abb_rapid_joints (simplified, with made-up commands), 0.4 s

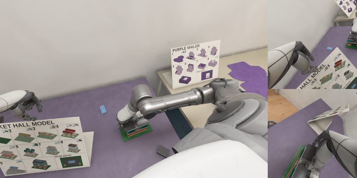R joints 20 58 -57 136 46 -64 -4, 395 -186 128, -2 -18 -98, 25 95 -18, 47, tips 12 7 134, 16 94 135, 7 47 80, -11 43 71. L joints 75 70 -75 117 -106 47 -150, 539 141 343, 0 -1 -100, -76 65 -1, 10, tips 15 -32 135, 16 -69 135, 7 -47 80, -11 -43 72. Torso joints 822. Base. Camera 121 -42 778, 55 -36 -75, -54 -84 0
T_ROB_R: MoveAbsJ [20.3,58.2,-56.6,135.9,46.2,-63.6,-3.6], v10, fine, tool0;
T_ROB_R: g_MoveTo 47.1;
T_ROB_R: Set_thumb [11.5,7.4,133.8];
T_ROB_R: Set_index [15.7,94.2,135.4];
T_ROB_R: Set_middle [7.1,47.2,79.6];
T_ROB_R: Set_ring [-10.6,43.4,71.2];
T_ROB_L: MoveAbsJ [75.2,70.2,-75.0,117.0,-106.5,47.4,-149.9], v10, fine, tool0;
T_ROB_L: g_MoveTo 9.6;
T_ROB_L: Set_thumb [15.4,-31.8,134.8];
T_ROB_L: Set_index [16.4,-68.6,135.1];
T_ROB_L: Set_middle [7.0,-46.6,79.8];
T_ROB_L: Set_ring [-11.2,-43.4,71.7];
Set_torso [822.0];
Set_base [0.0,0.0,0.0];

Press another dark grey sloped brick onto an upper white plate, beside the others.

T_ROB_R: MoveAbsJ [18.2,60.7,-53.8,136.4,50.2,-56.3,-6.6], v30, fine, tool0;
T_ROB_R: g_MoveTo 30.2;
T_ROB_R: Set_thumb [13.4,19.9,133.8];
T_ROB_R: Set_index [16.1,80.5,135.4];
T_ROB_R: Set_middle [7.1,47.2,79.7];
T_ROB_R: Set_ring [-10.6,43.9,70.8];
T_ROB_L: g_MoveTo 9.9;
T_ROB_L: Set_thumb [15.7,-32.0,134.8];
T_ROB_L: Set_index [16.1,-68.9,135.9];
T_ROB_L: Set_middle [6.9,-46.6,79.4];
T_ROB_L: Set_ring [-11.2,-43.4,71.8];
